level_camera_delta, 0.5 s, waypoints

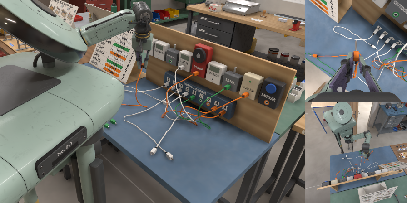R -20 475 1097, 3 96 26, 99 1 -14, 14. Base. Camera 1558, 3 52 85, 100 -5 0

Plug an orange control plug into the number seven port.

R649526374500546499486
